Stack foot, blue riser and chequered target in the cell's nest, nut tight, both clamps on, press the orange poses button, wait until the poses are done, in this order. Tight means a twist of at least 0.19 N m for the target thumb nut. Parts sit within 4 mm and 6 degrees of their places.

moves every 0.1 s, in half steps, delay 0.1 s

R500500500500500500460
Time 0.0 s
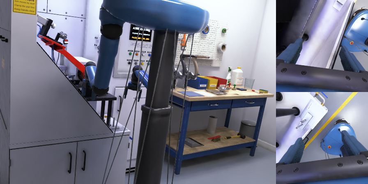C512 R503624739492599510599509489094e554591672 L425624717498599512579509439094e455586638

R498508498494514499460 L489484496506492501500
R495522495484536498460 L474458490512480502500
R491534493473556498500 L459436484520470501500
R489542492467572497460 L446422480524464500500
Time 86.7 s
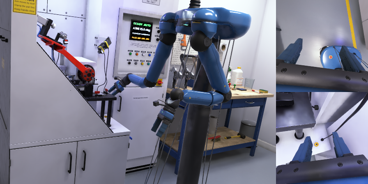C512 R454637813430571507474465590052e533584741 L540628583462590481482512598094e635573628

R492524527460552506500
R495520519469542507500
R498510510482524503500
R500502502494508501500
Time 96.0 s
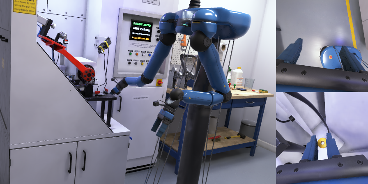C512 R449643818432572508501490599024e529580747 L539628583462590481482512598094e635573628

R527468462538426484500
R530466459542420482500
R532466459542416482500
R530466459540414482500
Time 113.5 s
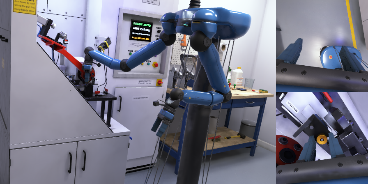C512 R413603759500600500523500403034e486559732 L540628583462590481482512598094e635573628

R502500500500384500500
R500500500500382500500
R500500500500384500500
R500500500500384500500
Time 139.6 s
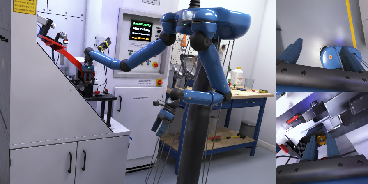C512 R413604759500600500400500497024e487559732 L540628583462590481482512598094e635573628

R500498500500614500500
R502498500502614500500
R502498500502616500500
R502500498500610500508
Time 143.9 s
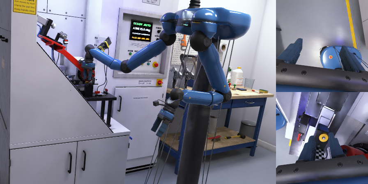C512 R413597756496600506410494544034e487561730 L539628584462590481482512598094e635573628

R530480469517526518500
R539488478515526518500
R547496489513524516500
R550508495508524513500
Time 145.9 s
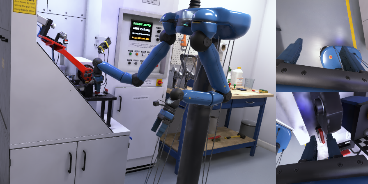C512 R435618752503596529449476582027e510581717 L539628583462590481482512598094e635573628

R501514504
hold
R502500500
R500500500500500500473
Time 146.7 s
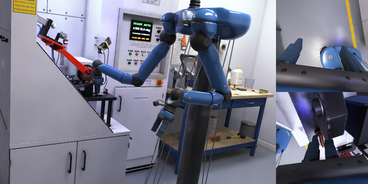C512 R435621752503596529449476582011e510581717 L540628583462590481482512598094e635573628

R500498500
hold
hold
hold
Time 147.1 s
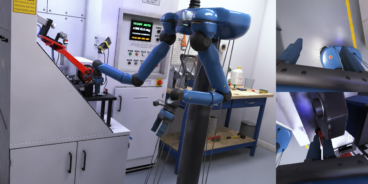C512 R435621752503596528448477583011e510581718 L539628583462590481482512598094e635573628

hold
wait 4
R498496500505484503500
R498496502505464505500
R498496502505448505500
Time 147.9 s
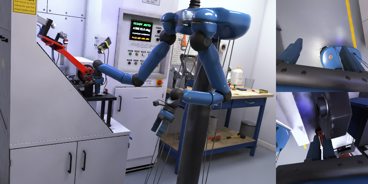C512 R435621752499596529438477575011e512582717 L539628583462590481482512598094e635573628

R498496502505440503500
R496496501505438503500
R496496501505436503500
R496496501503434504500
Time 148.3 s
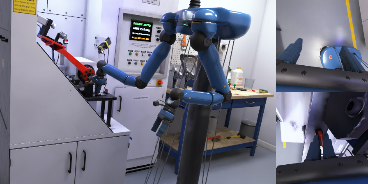C512 R435621752486596525411476539011e518585717 L540628583462590481482512598094e635573628

R496496503503436504500
R496496501503436504500
R496496501503436504500
R496496501503438504500
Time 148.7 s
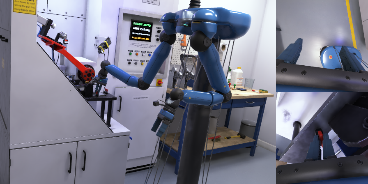C512 R435620752477596517403477498011e521586718 L540628583462590481482512598094e635573628

R496496501501444504500
R496496501501452504500
R496496501501458504500
R496496501499466504500
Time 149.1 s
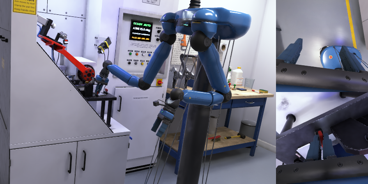C512 R435620752472596507413478456011e523586719 L540628583462590481482512598094e635573628

R496496501499474504516
R496496501499486504500
hold
hold
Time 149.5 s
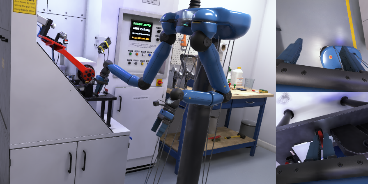C512 R434620752470595503419477446027e522586720 L540628583462590481482512598094e635573628

hold
hold
hold
hold
hold
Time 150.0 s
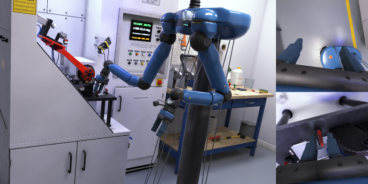C512 R434620752470595503419476446027e523586720 L540628583462590481482512598094e635573628

hold
R500502500
hold
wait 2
R508478501500500500497
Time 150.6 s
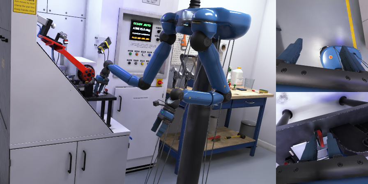C512 R434620752470595503419476446027e523586720 L540628583462590481482512598094e635573628

R516458502502500500500
R522460511508502501500
R526472522516504502500
R534484539529504504500
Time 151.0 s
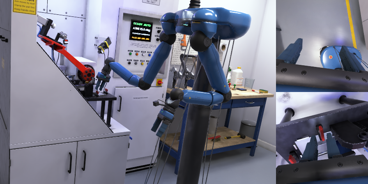C512 R438613754469595507419478446024e525587719 L539628583462590481482512598094e635573628

R540490553537506505500
R545494560541508506500
R546494562543508506500
R541496557541506504500
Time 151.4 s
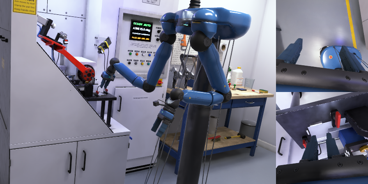C512 R447611766466588535417489445024e536590715 L540628583462590481482512598094e635573628

R532500550535506503500
R516510542523504503500
R501520532512502500500
R499516518
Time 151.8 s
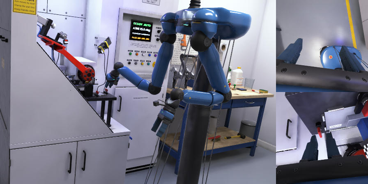C512 R453612776466577553415499447024e541591713 L540628583462590481482512598094e635573628

R499506506
hold
hold
hold
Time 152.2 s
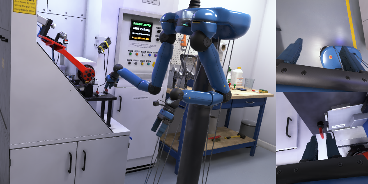C512 R452614778466577555415500447024e541591713 L539628583462590481482512598094e635573628

hold
R493514509
R487528518
R487528520
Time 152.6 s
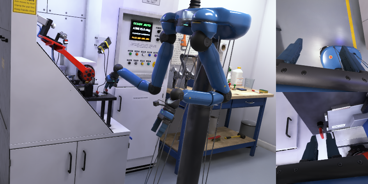C512 R451616779467577555415500447024e540591713 L540628583462590481482512598094e635573628

R490522516500500502500
R495512509
hold
hold
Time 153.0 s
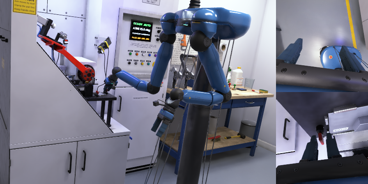C512 R449620782466576555415500447024e539591714 L539628583462590481482512598094e635573628

R500498498500500500476
hold
R500500500
hold
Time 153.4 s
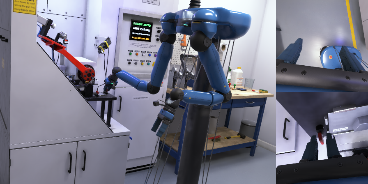C512 R449620782466576555415500447024e539591714 L540628583462590481482512598094e635573628

hold
hold
hold
hold
R498500498500482500500
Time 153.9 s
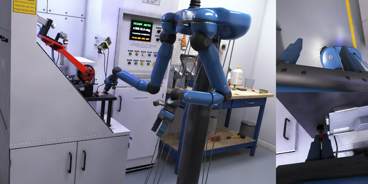C512 R450620782466576555415500447008e539591714 L540628583462590481482512598094e635573628

R496500499500464500500
R496500499500450500500
R496500499500440500500
R496500499500436500500
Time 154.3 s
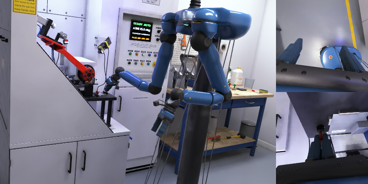C512 R450620782452577542434500425008e543591714 L540628583461590481482512598094e635573628

R496500499500436500500
R496500499500436500500
R496500499500434500500
R496500499500434500500
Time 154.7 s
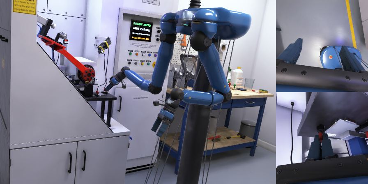C512 R450620782438576518472500404008e542591717 L540628584462590481482512598094e635573628

R496500499500436500500
R494500499500440498500
R494500499500444498500
R494500499500452498500
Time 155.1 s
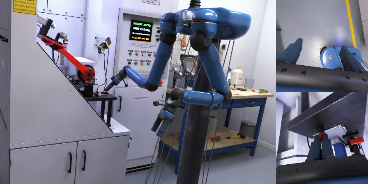C512 R450620782437576484525500403008e534587731 L540628584461590481482512598094e635573628

R496500499500460498500
R496500499500468498500
R496500499500474498516
hold
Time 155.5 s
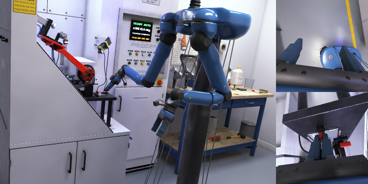C512 R450620782444576467552500414008e529583738 L540628583462590481482512598094e635573628

R496500499500496500500
R496500499502496500500
hold
hold
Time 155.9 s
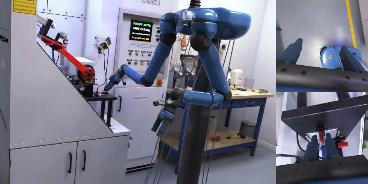C512 R449619782446576465555500416024e529583739 L540628583462590481482512598094e635573628

hold
hold
hold
hold
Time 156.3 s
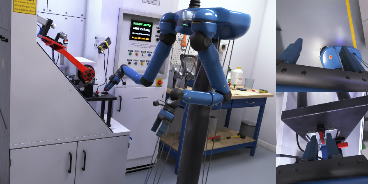C512 R449620782446576465555500417024e529583739 L540628583462590481482512598094e635573628

hold
R509488505
R518474511
R525464519
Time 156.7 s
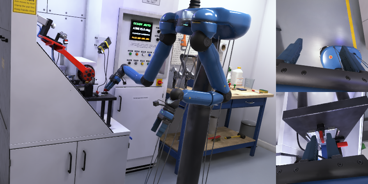C512 R450618783446577465555500417024e529583739 L539628583462590481482512598094e635573628

R530458524500504500476
R534448539500510500500
R539438557500518502500
R543432574500530502500
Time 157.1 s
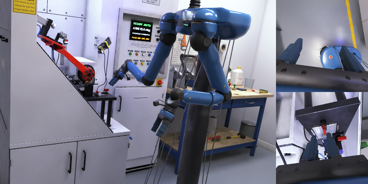C512 R459605792443576469548501412016e531582743 L540628583462590481482512598094e635573628

R545432588500538502500
R544434594502542502500
R543434599503546504500
R541436601503548504500
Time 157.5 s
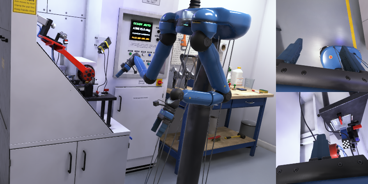C512 R468591813435575490518502402000e534579751 L540628583462590481482512598094e635573628

R541436601503548504500
R543436601503548504500
R547436600503548504500
R549436600503550504500
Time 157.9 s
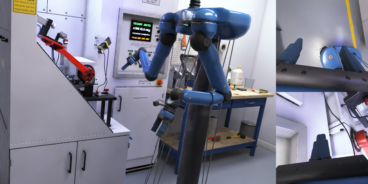C512 R478576835434573516481504402000e537574760 L540628583462590481482512598094e635573628

R549436600503550506500
R549434600503550506500
R553434597503550506500
R553434595503550506500
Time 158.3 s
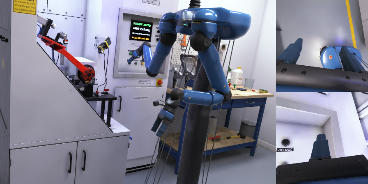C512 R489562857442570541446503416000e538566769 L540628583462590481482512598094e635573628

R555434595503550506500
R554436591505548505500
R553440585505546505500
R547446574503542504500
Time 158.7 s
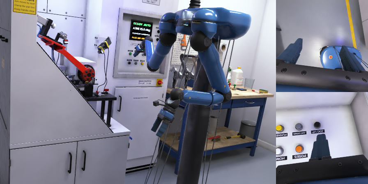C512 R501548878457567561419502441000e539556779 L540628583462590481482512598094e635573628

R542452563503536504500
R534462550503530504500
R526472537502522502500
R513482520502512502500
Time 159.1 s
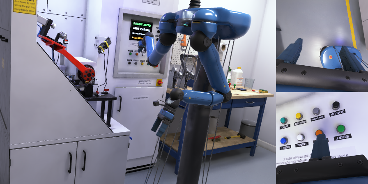C512 R509539889470565570408500461000e538548784 L540628583462590481482512598094e635573628

R505494507
hold
hold
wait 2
R498500498
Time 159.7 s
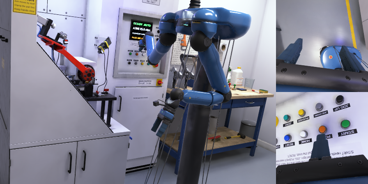C512 R510538890471564571407500463000e538547785 L540628583462590481482512598094e635573628

hold
hold
hold
R498524510
R495546521
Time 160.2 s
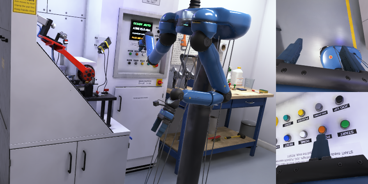C512 R510539891471564571407500463000e538548784 L540628583462590481482512598094e635573628

R494550525
R492540526
R489528524
R489516522
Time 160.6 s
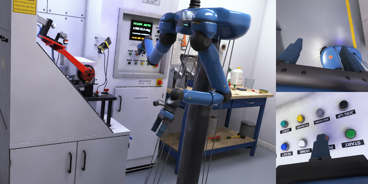C512 R508549896471565571407500463000e538547785 L540628583462590481482512598094e635573628

R490506518
R492500513
R494498511
R494498511
